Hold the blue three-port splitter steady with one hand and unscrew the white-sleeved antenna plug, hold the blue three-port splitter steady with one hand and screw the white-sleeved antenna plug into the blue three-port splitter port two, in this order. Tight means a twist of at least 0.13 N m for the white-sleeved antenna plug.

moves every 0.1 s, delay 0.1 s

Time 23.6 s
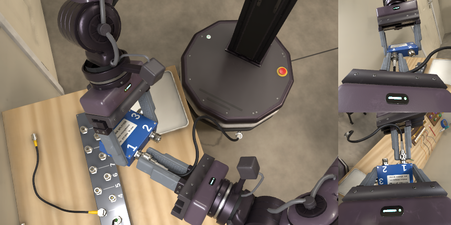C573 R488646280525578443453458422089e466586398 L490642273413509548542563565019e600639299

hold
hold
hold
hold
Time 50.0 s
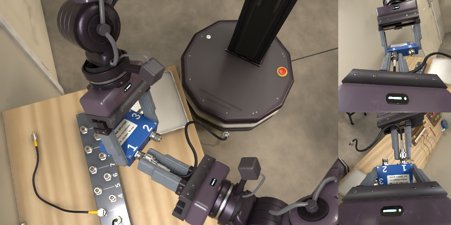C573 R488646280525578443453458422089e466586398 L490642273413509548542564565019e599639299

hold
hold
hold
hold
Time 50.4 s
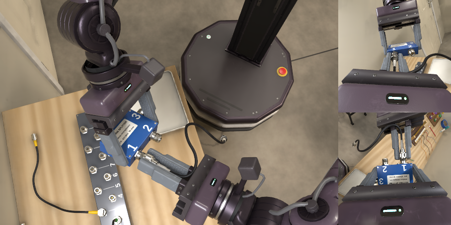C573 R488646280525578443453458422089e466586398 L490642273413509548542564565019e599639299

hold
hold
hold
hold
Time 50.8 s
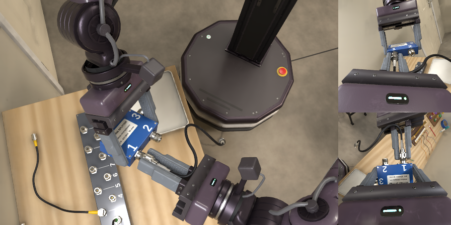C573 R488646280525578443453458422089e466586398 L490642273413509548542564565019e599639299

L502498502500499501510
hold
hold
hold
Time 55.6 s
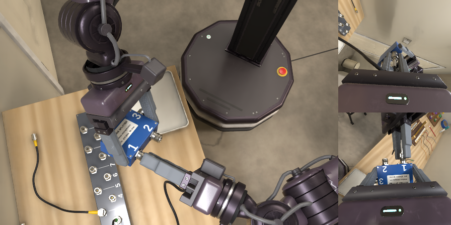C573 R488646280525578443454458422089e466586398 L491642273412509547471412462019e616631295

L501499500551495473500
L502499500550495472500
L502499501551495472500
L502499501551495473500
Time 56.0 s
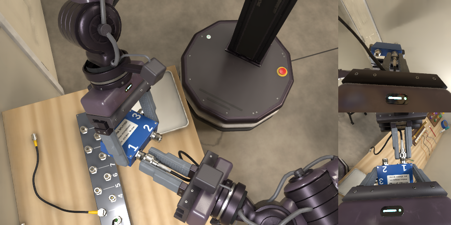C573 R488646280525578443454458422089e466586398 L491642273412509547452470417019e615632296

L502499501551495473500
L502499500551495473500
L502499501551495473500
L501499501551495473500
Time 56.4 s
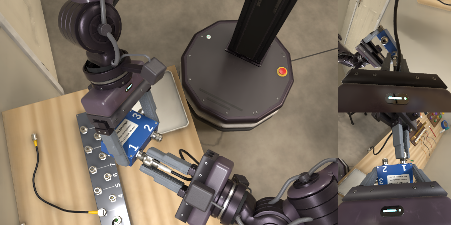C573 R488646280525578443454458422089e466586398 L491642272412509547465555424019e612636296

L502499501552495473500
L502498501551495473500
L502498501551495473500e483499502
L502499501551495473500
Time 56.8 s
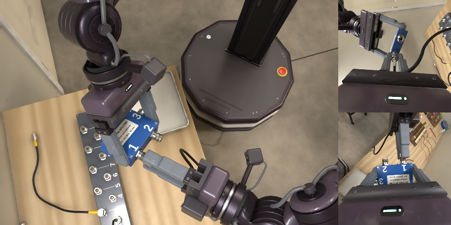C573 R488646280525578443454458422089e466586398 L491642272412509547503599487019e607639297

L502499502551495473500
L501499503547496474500
L501499503530498484500
L501498504510499495500
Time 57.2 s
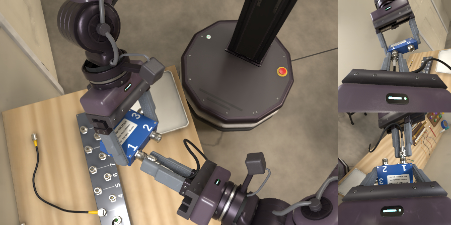C573 R488646280525578443454458422089e465586398 L491642272412509548539571558019e600639299

hold
R502498501
L501499503
hold
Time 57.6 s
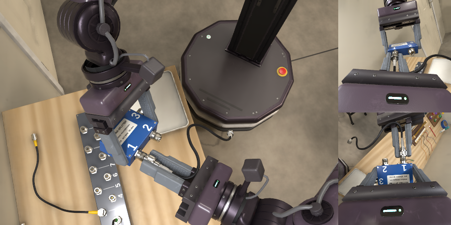C573 R488646280525578443454458422089e465586398 L491642272412508548541564565019e600639299

hold
hold
hold
hold
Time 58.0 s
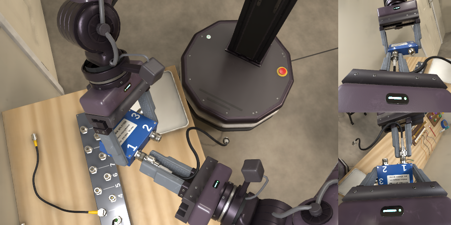C573 R488646280525578443453458422089e465586398 L491642272412508548541564565019e600639299

hold
hold
hold
hold
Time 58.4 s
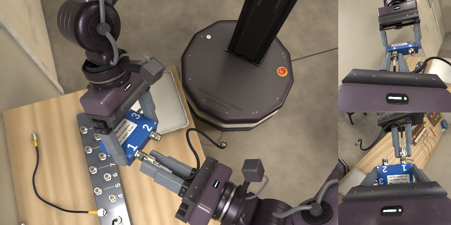C573 R488646280525578443453458422089e465586398 L491642272412508548541564565019e600639299

hold
hold
hold
hold
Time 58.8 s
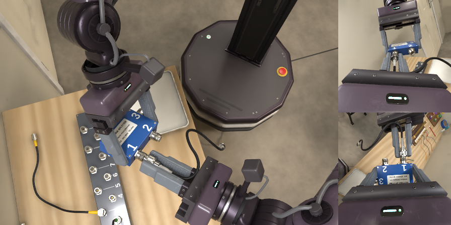C573 R488646280525578443453458422089e465586398 L491642272412508548541564565019e600639299

L504499502
L507499502
L509501505
L510503508
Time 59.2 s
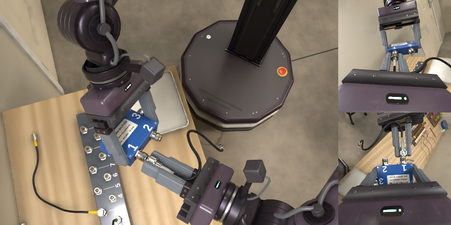C573 R488646280525578443454458422089e466586398 L492642272412508548541564565019e600639299

L510504510
L510505513
L509505514
L507505514
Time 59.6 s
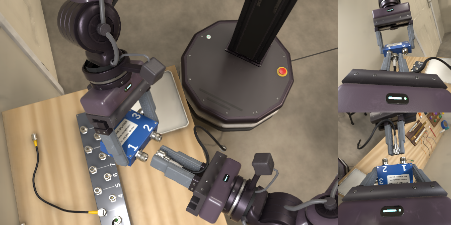C573 R488646280525578443454458422089e465586398 L496644275412509547541564565019e606647299

L505504512
L504504511
L503502509
L502501506
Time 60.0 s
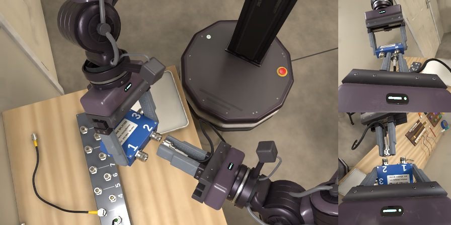C573 R488646280525578443454458422089e465586398 L498646280412508547541564565019e610654301

L502500504
hold
hold
hold
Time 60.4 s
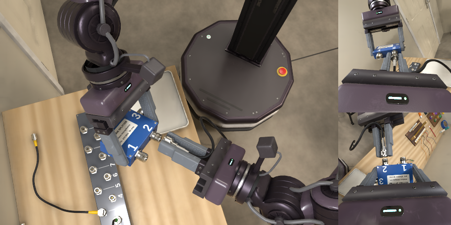C573 R488646280525578443454458422089e465586398 L498647281412508548541564565019e611656301

hold
hold
hold
hold
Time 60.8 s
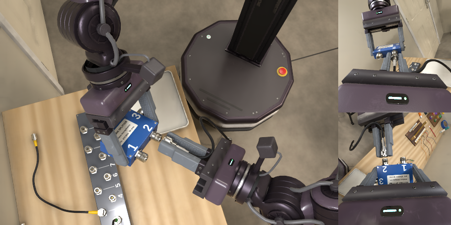C573 R488646280525578443454458422089e466586398 L498647281412508548541564565019e611656301

hold
hold
hold
hold
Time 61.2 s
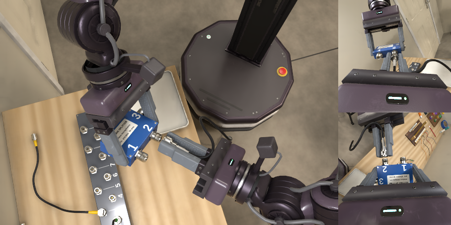C573 R488646280525578443454458422089e466586398 L498647281412508548541564565019e611656301

hold
L499499502
L498500503
L497500504
L498500504
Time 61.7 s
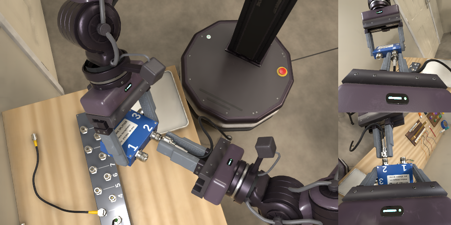C573 R488646280525578443454458422089e466586398 L498647281412508548541564565019e610656301

L498499503
L498499503
L498499503
L499499503
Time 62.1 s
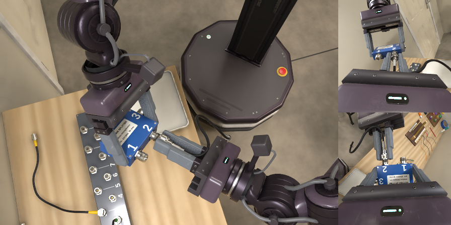C573 R488646280525578443454458422089e466586398 L496647282412508548541564565019e609656302

L499499503
hold
hold
hold
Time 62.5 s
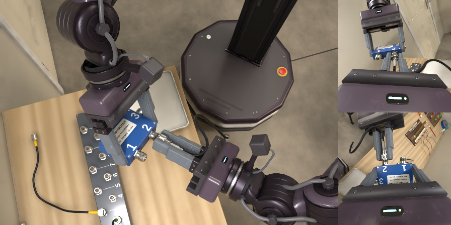C573 R487646280525578443454458422089e465586398 L496647282412508548541564565019e609656302

hold
hold
L500499503478502511500
L500498503457504523500
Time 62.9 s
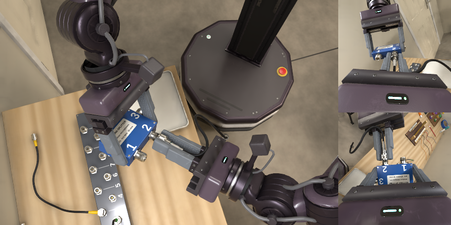C573 R487646280525578443454458422089e466586398 L496647282412508548541564565019e609656302

L500498503449505528500
L500498503448505528500
L500499503449505528500
L500499503448505528500
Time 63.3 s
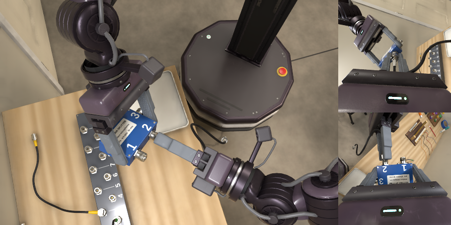C573 R488646280525578443454458422089e466586398 L496647282412509548506600492019e614652300

L500499502448505528500
L500499503448505528500
L500499503448505528500
L500499503449505529500
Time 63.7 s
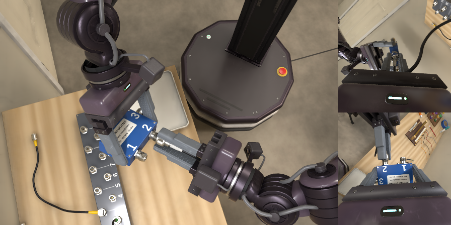C573 R488646280525578443454458422089e466586398 L496647282413509548470568433019e618649298

L500499502449505529500
L500499502449505528500
L500499502448505528500
L500499502448504528500e506485497
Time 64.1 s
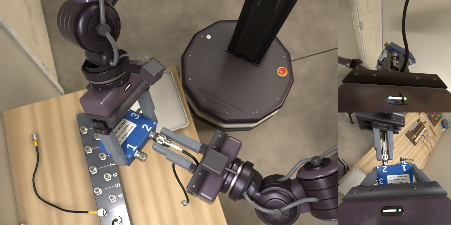C573 R487646280525579443454458422089e466586398 L496647282413509548451486414019e622644297

L500499502449505528500
L501499502449505528500
L500499502449505528500
L500499502449505528500
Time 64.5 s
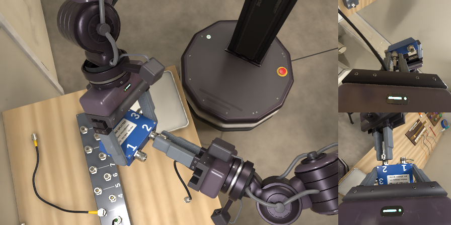C573 R488646280525578443454458422089e466586398 L496647282413509548469415458019e625638296

L500499502449505528500
L500499502449505528500
L500498502449505528500
L500498502452505526500
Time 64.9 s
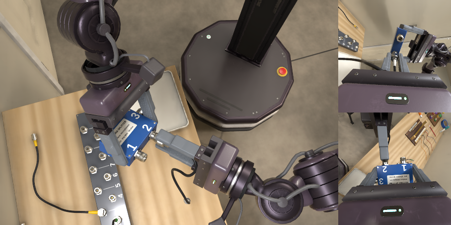C573 R488646280525578443454458422089e466586398 L496647282412509547509406534019e626633296

L500498502470503517500
hold
L500499502
hold
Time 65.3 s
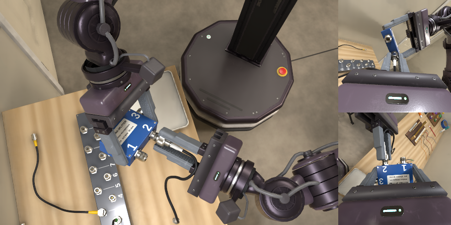C573 R488646280525578443454458422089e466586398 L496647282412509547532436570019e626630295

L500499502500500500500
hold
hold
hold
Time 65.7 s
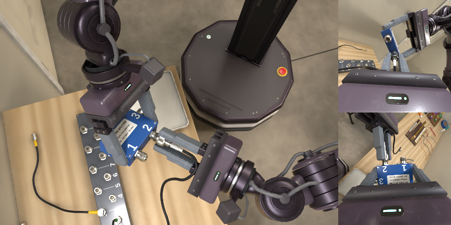C573 R488646280525578443454458422089e466586398 L496647282412509547532437570019e626630295

L502498501
L503498500
hold
hold
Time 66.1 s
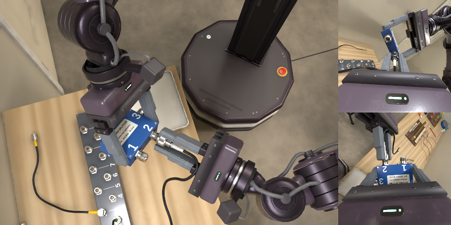C573 R488646280525578443454458422089e466586398 L496647282412509547531436570019e626630295

hold
hold
L502499501
hold
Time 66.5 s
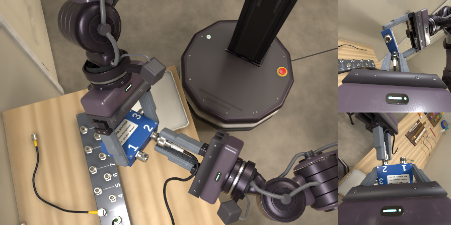C573 R488646280525578443454458422089e466586398 L496647282412509547531436570019e626630295

L502499501500500500510
hold
hold
hold
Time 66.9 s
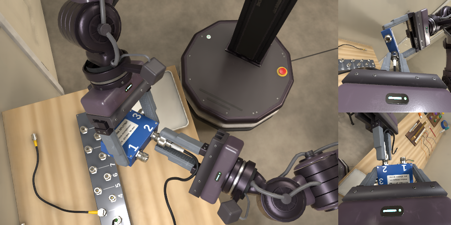C573 R488646279525578443453458422089e465586398 L497647282412509547531436570028e626630295

L501498501505500498500
L501499501524498488500
L500500501542496477500e495510500
L500499501549495472500
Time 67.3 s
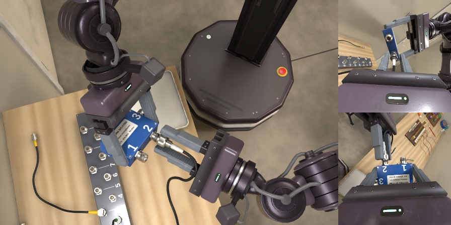C573 R488646280525578443453458422089e465586398 L497647282412508548525424559028e626631296

L500499502550495472500
L500500502551495472500
L499499502551495473500
L500499502551495473500
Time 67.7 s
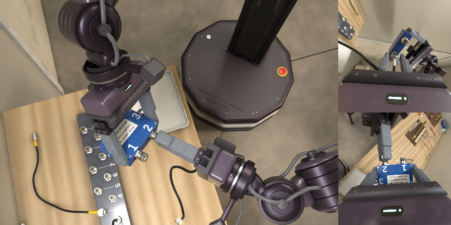C573 R488646280525578443454458422089e465585398 L496647282412509547479405478029e625638296

L501500502551495472500e492511500
L501499502550496472500
L500499502550496473500
L500499502551495472500
